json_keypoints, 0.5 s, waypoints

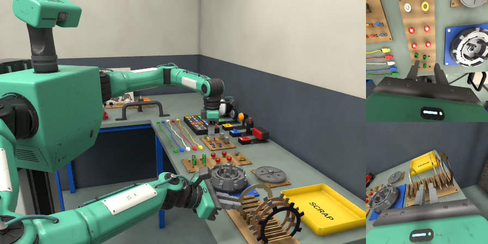R 680 -79 119, 79 49 -36, 46 -87 -18, 12. L 542 340 145, 0 0 -100, 27 -96 0, 40. Base. Camera 714 -750 585, -25 91 -33, 97 26 0
{"right": {"points": [584.7, -137.6, 162.6, 672.6, -64.9, 122.1, 687.0, -92.4, 116.3]}, "left": {"points": [542.5, 340.3, 265.0, 550.2, 311.5, 145.0, 534.0, 369.1, 145.0]}, "base": [0.0, 0.0, 0.000]}

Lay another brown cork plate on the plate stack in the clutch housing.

{"right": {"points": [605.6, -163.6, 165.1, 692.5, -92.7, 119.4, 708.8, -119.8, 119.3]}, "left": {"points": [542.4, 340.4, 265.0, 550.2, 311.6, 145.0, 534.0, 369.1, 145.0]}, "base": [-0.1, -0.1, 0.000]}
